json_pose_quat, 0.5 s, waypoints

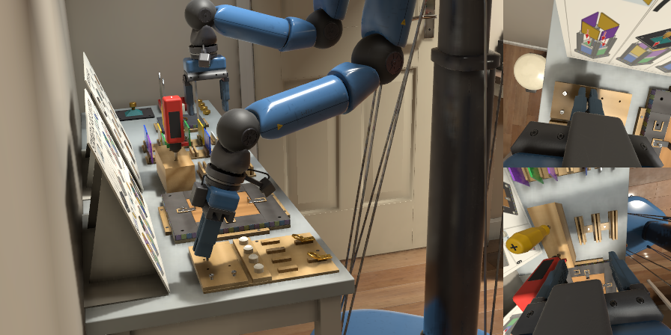R 472 -116 185, -1 0 -100, -99 -16 1, 76. L 515 394 55, 34 4 -94, 13 -99 0, 8. Base. Camera 525 1508 585, -9 -94 -33, -99 11 -5
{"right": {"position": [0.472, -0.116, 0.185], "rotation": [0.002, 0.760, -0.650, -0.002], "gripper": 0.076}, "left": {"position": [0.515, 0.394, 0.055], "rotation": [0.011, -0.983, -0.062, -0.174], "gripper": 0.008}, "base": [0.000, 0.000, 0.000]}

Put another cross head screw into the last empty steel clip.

{"right": {"position": [0.503, -0.028, 0.186]}, "left": {"position": [0.465, 0.286, 0.072], "rotation": [0.012, -0.983, -0.062, -0.173], "gripper": 0.000}}
